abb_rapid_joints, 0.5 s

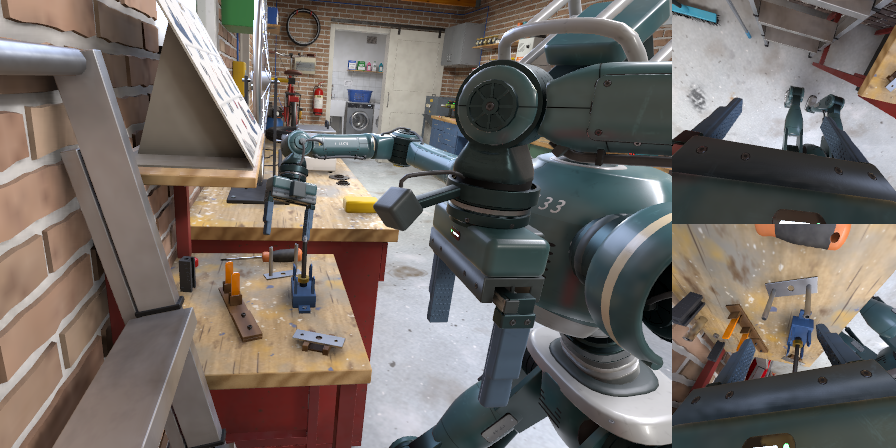R joints 111 73 -109 94 -60 77 -95, 460 -342 111, 9 46 -88, -92 -31 -25, 86. L joints -11 126 35 123 -50 86 -133, 320 266 227, 0 0 -100, 0 -100 0, 110. Torso joints 302. Base. Camera 491 575 444, -15 -94 -32, -99 13 6
T_ROB_R: MoveAbsJ [111.0,73.3,-109.1,94.1,-59.6,76.7,-94.8], vmax, fine, tool0;
T_ROB_R: g_MoveTo 86.3;
T_ROB_L: MoveAbsJ [-11.0,125.9,35.0,123.2,-49.7,86.3,-133.4], vmax, fine, tool0;
T_ROB_L: g_MoveTo 110.0;
Set_torso [302.0];
Set_base [0.0,0.0,0.0];

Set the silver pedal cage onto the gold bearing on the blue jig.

T_ROB_R: MoveAbsJ [109.8,73.5,-109.1,92.7,-60.0,76.1,-99.1], vmax, fine, tool0;
Set_base [-0.1,-0.1,0.0];
